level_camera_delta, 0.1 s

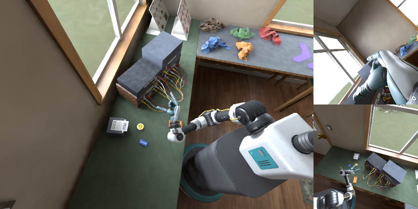R 76 746 433, -71 -10 70, 68 -38 63, 71, tips 15 -12 123, 15 105 124, 6 44 74, -9 40 66, -21 39 59. Base. Camera 1054, 3 88 48, 100 -3 0

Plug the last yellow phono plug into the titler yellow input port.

R503501496487489499500t501500500i500501500m500500500r500500500l500500500
